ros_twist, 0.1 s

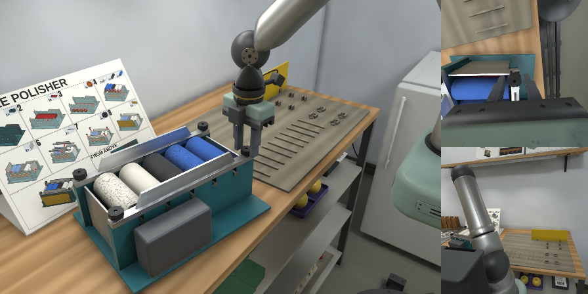R 431 316 971, 0 0 -100, -99 13 0, 36. Base. Camera 34 918 1408, 53 -67 -52, -79 -62 0

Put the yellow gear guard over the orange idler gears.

twist: {linear: {x: 0.010, y: -0.030, z: 0.110}, angular: {x: 0.00, y: 0.00, z: 0.00}}
gripper: {position: 0.036}
cmd_vel: {linear: {x: 0.000, y: 0.000}, angular: {z: 0.00}}
